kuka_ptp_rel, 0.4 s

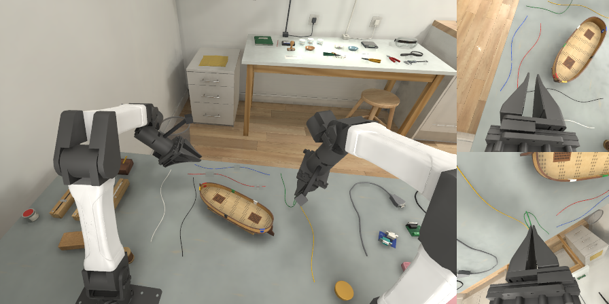R joints 22 7 100 56 83 40, 359 -130 111, 22 21 -95, 28 92 27, 2. L joints -5 26 91 63 46 89, 454 184 121, 7 -69 -72, -100 -8 -2, 14. Camera -78 11 651, 73 10 -68, 14 -99 0

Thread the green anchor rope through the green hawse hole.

R: PTP_REL {A1 2.43, A2 14.25, A3 -16.49, A4 -0.93, A5 -4.09, A6 7.87}
